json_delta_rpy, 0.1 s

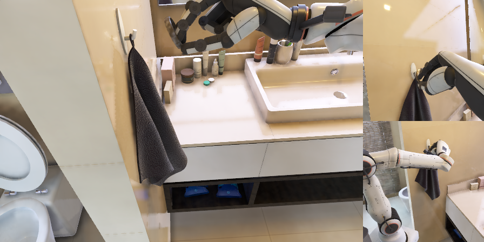R 577 -54 1346, 54 69 -48, 78 -19 60, 3, tips 21 54 176, 34 78 178, 9 79 178, -14 61 80, -31 59 72. Camera 257 294 1572, 52 -52 -68, -74 -68 -4

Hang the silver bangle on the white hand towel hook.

{"arm": {"grip": 0.00}}
